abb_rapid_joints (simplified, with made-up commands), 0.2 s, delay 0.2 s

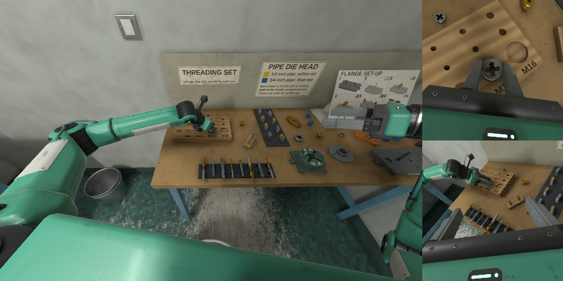R joints 30 40 14 128 -87 90 4, 493 -269 1170, 49 77 -41, 77 -60 -22, 110. L joints 70 40 -78 106 -126 58 34, 667 97 927, 53 -37 -77, -57 -82 1, 36. Torso joints 621. Base. Head 9 47. Camera 134 12 1411, 67 11 -73, 16 -99 0
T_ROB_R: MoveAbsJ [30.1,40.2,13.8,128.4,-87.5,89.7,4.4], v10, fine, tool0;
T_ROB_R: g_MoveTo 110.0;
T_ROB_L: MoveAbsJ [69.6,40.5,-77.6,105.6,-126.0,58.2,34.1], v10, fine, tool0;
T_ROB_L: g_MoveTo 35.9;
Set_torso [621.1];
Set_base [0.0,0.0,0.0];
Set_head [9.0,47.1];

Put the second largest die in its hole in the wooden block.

T_ROB_L: MoveAbsJ [68.7,40.3,-77.9,105.1,-127.0,57.4,34.2], v30, fine, tool0;
T_ROB_L: g_MoveTo 26.1;
Set_base [0.2,0.0,0.0];
